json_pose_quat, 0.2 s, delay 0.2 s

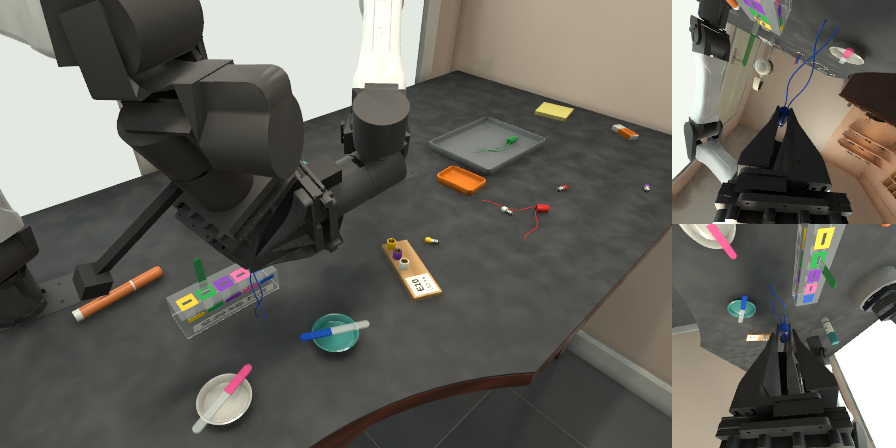R 283 -52 144, -25 45 -86, -95 -30 13, 23. L 276 -31 121, 0 -98 -20, 97 5 -24, 13. Camera 623 -146 447, -66 43 -61, 54 84 0
{"right": {"position": [0.283, -0.052, 0.144], "rotation": [0.104, -0.767, 0.583, 0.245], "gripper": 0.023}, "left": {"position": [0.276, -0.031, 0.121], "rotation": [0.390, 0.473, 0.611, -0.500], "gripper": 0.013}}

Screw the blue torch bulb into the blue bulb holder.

{"right": {"position": [0.283, -0.051, 0.144], "rotation": [0.188, -0.933, 0.244, 0.187]}, "left": {"gripper": 0.003}}
